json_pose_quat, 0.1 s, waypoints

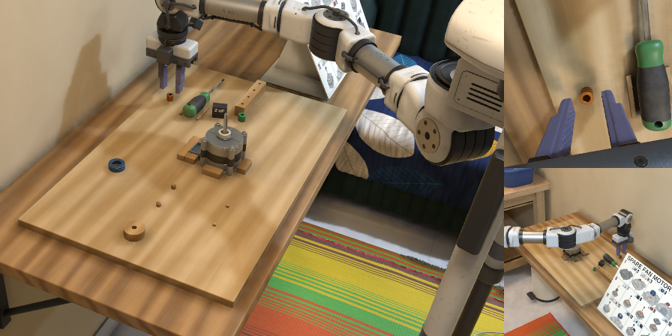R 920 -35 59, 0 -1 -100, -97 -26 0, 30. Base. Camera -33 1008 898, 44 -66 -60, -79 -61 9
{"arm": {"position": [0.920, -0.035, 0.059], "rotation": [0.002, 0.794, -0.607, 0.002], "gripper": 0.030}, "base": [0.000, 0.000, 0.000]}

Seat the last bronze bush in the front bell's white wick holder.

{"arm": {"position": [0.921, -0.033, 0.043], "rotation": [0.002, 0.790, -0.613, 0.004]}, "base": [-0.001, 0.000, 0.000]}
